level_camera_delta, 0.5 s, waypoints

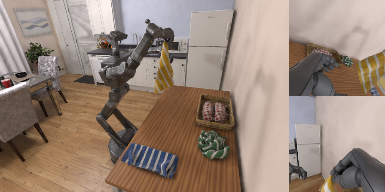R 148 192 1174, 9 70 71, 86 -42 30, 0, tips 12 41 125, 22 49 125, 4 47 125, -13 47 121, -27 49 110. L 184 443 1521, -36 34 -87, -92 0 39, 73, tips 15 -3 124, 21 -91 125, 4 -91 126, -13 -91 122, -27 -90 109. Base. Camera 1674, -3 48 88, 100 6 0

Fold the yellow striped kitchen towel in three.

R500500499500500500500t505524490i498487495m500494497r500500500l500500500 L500500499500500500501t500500500i500499500m500500500r500500500l499497499 B493530500
